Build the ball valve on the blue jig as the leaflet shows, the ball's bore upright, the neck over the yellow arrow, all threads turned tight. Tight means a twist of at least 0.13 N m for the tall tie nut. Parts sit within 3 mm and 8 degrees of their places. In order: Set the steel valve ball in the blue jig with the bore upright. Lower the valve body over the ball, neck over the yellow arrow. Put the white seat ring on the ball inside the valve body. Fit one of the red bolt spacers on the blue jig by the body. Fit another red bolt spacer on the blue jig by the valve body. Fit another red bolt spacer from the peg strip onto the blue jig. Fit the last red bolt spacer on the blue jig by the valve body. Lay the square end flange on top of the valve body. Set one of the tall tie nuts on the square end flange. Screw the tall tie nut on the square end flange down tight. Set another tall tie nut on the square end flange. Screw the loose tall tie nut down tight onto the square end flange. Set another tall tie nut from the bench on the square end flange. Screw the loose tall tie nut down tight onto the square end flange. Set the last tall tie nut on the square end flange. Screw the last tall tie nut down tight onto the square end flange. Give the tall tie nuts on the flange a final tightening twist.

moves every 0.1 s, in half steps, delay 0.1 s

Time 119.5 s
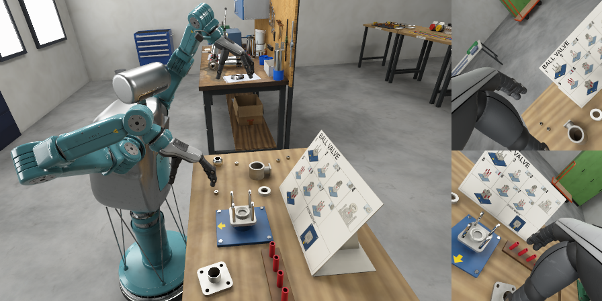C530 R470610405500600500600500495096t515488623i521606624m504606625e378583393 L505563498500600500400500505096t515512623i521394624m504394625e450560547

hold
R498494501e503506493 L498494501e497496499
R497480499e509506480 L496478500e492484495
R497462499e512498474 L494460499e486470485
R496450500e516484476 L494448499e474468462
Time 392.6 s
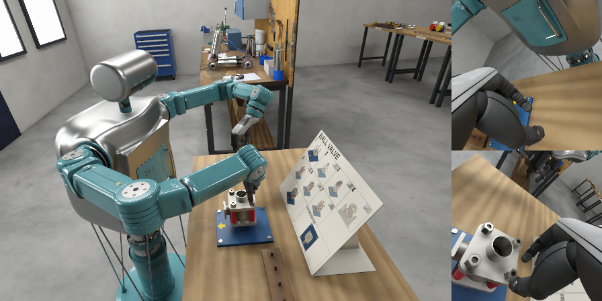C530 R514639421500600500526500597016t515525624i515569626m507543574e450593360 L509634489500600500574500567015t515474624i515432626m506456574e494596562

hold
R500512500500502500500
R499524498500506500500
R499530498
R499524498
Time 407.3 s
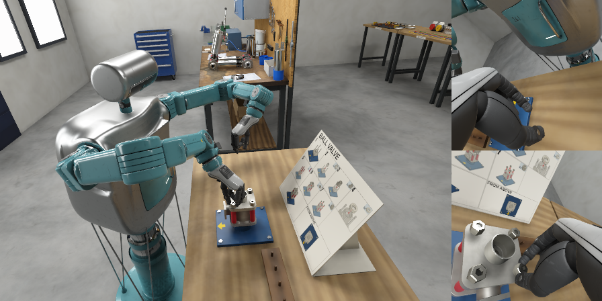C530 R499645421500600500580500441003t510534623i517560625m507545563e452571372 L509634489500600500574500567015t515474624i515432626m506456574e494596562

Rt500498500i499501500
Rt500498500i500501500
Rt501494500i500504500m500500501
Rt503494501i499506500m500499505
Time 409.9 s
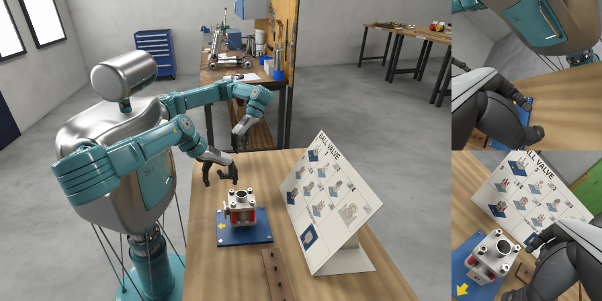C530 R490624421500600500600500506047t515504624i515589626m507544574e432566354 L509634489500600500574500567015t515474624i515432626m506456574e494596562

done
